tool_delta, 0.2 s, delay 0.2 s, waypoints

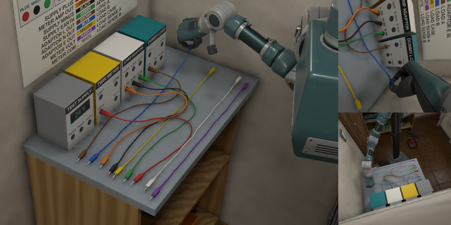R 133 997 1566, 15 84 53, -98 8 17, 0, tips 15 38 124, 16 58 125, 6 45 63, -10 42 56, -22 42 51. Base. Camera 1104, 4 63 77, 100 -6 0

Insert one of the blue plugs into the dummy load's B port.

R543501472475492451500t502514495i502485494m500500500r500500500l501499501 B500500501
